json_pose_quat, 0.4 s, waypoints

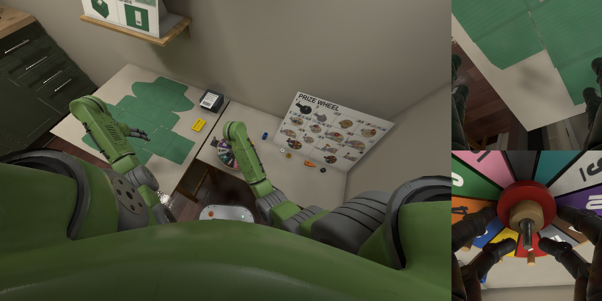R 476 -35 56, 25 -12 -96, 44 90 0, 62, tips 19 -39 147, 18 39 147, -18 20 143, -18 -20 144. L 399 485 146, 0 0 -100, 64 -77 0, 126, tips 18 74 147, 18 -74 147, -18 -74 147, -18 74 147. Base. Camera 94 6 794, 43 3 -90, 8 -100 0
{"right": {"position": [0.476, -0.035, 0.056], "rotation": [0.138, 0.223, 0.965, -0.031], "gripper": 0.062, "thumb": [0.019, -0.039, 0.147], "index": [0.018, 0.039, 0.147], "middle": [-0.018, 0.020, 0.143], "ring": [-0.018, -0.020, 0.144]}, "left": {"position": [0.399, 0.485, 0.146], "rotation": [0.001, 0.940, 0.342, 0.000], "gripper": 0.126, "thumb": [0.018, 0.074, 0.147], "index": [0.018, -0.074, 0.147], "middle": [-0.018, -0.074, 0.147], "ring": [-0.018, 0.074, 0.147]}, "base": [0.000, 0.000, 0.000]}

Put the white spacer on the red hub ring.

{"right": {"position": [0.476, -0.035, 0.072], "rotation": [0.137, 0.222, 0.965, -0.033], "gripper": 0.077, "thumb": [0.019, -0.046, 0.146], "index": [0.018, 0.047, 0.147], "middle": [-0.018, 0.044, 0.146], "ring": [-0.018, -0.045, 0.147]}, "left": {"position": [0.399, 0.485, 0.147], "rotation": [0.000, 0.940, 0.342, 0.002]}}
